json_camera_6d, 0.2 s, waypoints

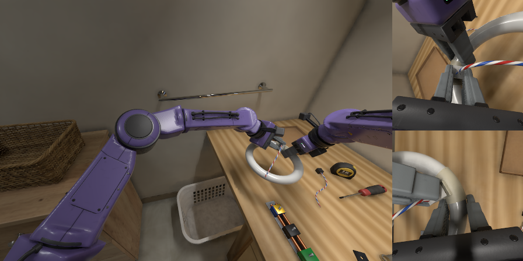R 377 89 558, -16 49 86, 92 -25 31, 33. L 332 59 551, 82 45 36, -50 86 6, 19. Base. Head 17 37. Camera 558, 0 -79 -61
{"right": {"position": [0.377, 0.089, 0.558], "rotation": [-0.370, -0.835, 0.408, 0.915, -0.252, 0.314], "gripper": 0.033}, "left": {"position": [0.332, 0.059, 0.551], "rotation": [0.282, 0.226, -0.932, -0.501, 0.864, 0.057], "gripper": 0.019}, "base": [0.000, 0.000, 0.000], "head": [0.298, 0.653]}

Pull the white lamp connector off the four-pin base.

{"right": {"position": [0.380, 0.090, 0.558], "rotation": [-0.360, -0.837, 0.412, 0.920, -0.246, 0.305], "gripper": 0.000}, "left": {"position": [0.330, 0.056, 0.549], "rotation": [0.307, 0.210, -0.928, -0.527, 0.849, 0.017], "gripper": 0.000}, "base": [0.000, 0.000, 0.000], "head": [0.295, 0.652]}
